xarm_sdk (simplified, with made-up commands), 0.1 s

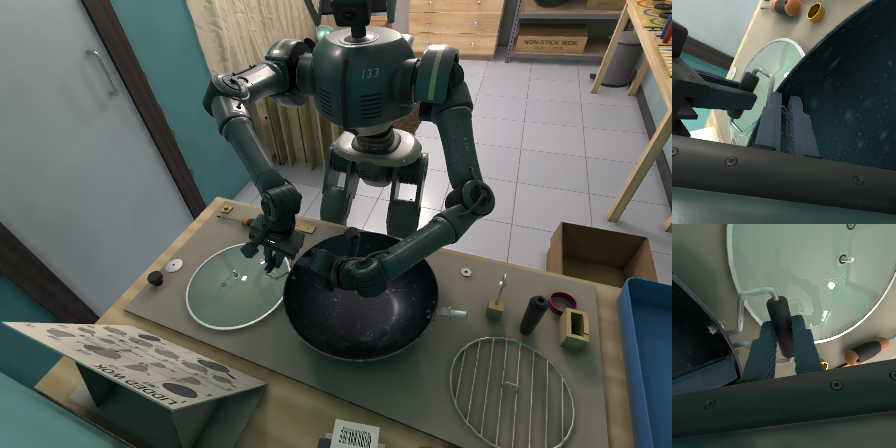R 528 -47 110, 0 -32 -95, 1 -95 32, 17. L 505 23 97, -24 -87 -42, -28 48 -83, 7. Base. Camera 951 367 748, -63 -35 -69, -39 91 -10
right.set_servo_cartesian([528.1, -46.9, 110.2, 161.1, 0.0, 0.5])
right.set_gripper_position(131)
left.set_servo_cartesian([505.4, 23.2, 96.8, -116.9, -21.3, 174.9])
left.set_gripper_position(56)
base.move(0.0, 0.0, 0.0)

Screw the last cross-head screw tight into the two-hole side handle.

right.set_servo_cartesian([528.6, -46.0, 110.7, 161.6, 0.0, 0.5])
right.set_gripper_position(2)
left.set_servo_cartesian([504.7, 22.4, 93.4, -118.1, -5.3, 165.6])
left.set_gripper_position(39)
base.move(0.0, 0.1, 0.0)
